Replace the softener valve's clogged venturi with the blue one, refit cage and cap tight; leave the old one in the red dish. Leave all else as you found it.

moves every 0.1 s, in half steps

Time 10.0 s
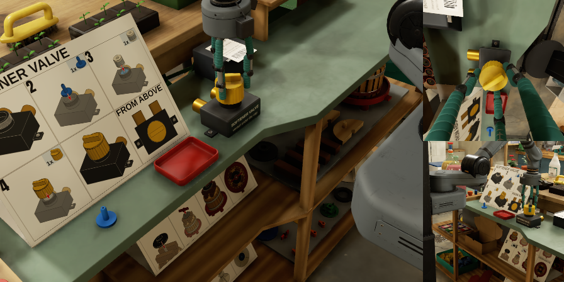C540 R502654482500600500600500510065e536541454

R501496501501550499500
R499502499500590500500
R499502499500606500500e503502500
R501502499499610499500
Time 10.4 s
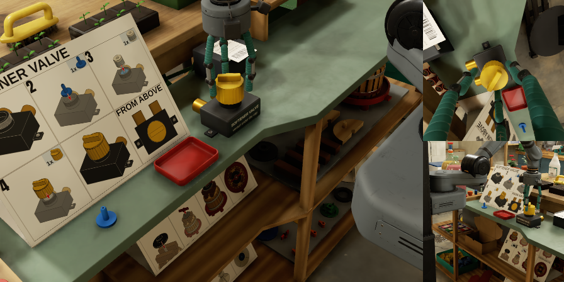C540 R501653482500600500589500455078e536541453

R503500500500610500500
R499500501500610500500
R499500499500610500500
R501500499500610500500
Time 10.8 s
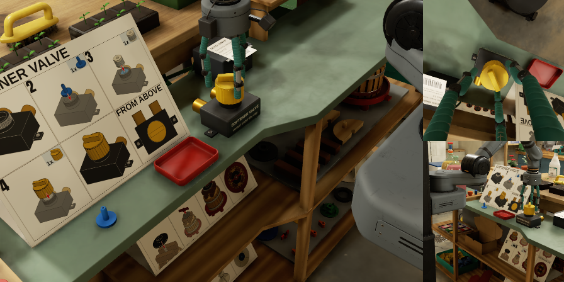C540 R502653482500600500526500403078e535541454

R501500501500610500500
R499502501500610500500
R499502499500610497500
R500500497500610497500
